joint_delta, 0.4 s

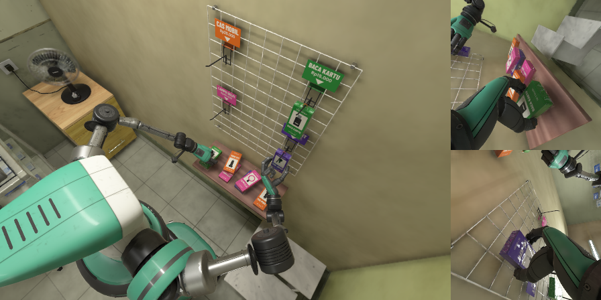R joints -66 145 12 92 105 81 -96, 602 -222 278, 91 6 42, -6 100 -1, 63, tips 15 9 124, 24 86 126, 6 86 126, -10 42 56, -22 41 51. L joints 91 49 -121 101 82 -14 -42, 505 120 55, 48 4 -87, -6 100 2, 59, tips 15 -11 124, 24 -84 125, 7 -84 125, -10 -42 56, -22 -42 51. Torso joints 376. Base. Camera 101 -342 1131, 40 34 -85, 66 -75 1

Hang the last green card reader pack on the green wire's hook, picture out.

R511466496546474492473515t500492500i500507500m500507500r500499504l500499503 L387586673689044373818485t501488499i500506500m500506499r500500500l501501501 T499 B500500500
